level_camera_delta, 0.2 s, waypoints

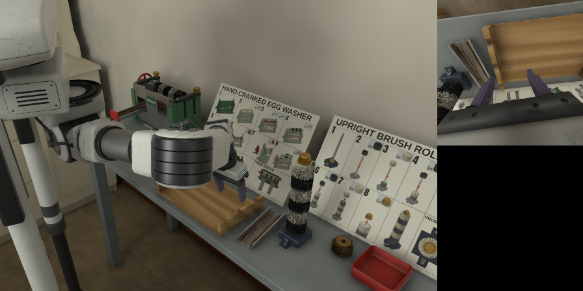R 35 655 882, 16 97 19, -78 0 62, 68. Base. Camera 1529, 0 49 87, 100 0 0

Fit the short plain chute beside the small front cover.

R500500500500500499500 B514475500
